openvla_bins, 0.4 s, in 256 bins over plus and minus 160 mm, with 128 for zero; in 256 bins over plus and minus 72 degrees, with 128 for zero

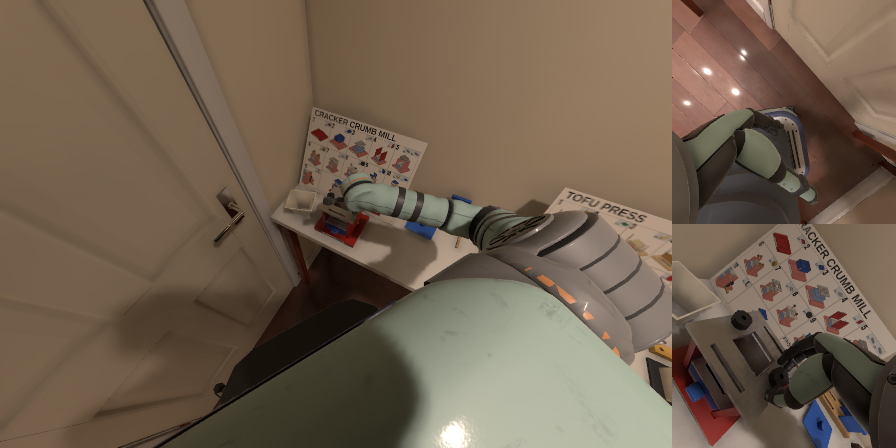R 61 -58 713, -1 54 84, 21 -82 53, 35, tips 10 16 104, 18 64 105, 3 63 105. L -261 527 785, 34 -39 85, 25 -84 -48, 81, tips 13 10 103, 18 -89 104, 3 -90 105. Base. Head -29 57. Camera 1563, 0 -54 -84

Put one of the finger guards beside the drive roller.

128 124 122 128 128 128 107 129 129 128 128 128 128 128 127 128 128 128 128 128 128 128 255 128 128 128 128 128 128 128 128 128 128 128 128 128 128
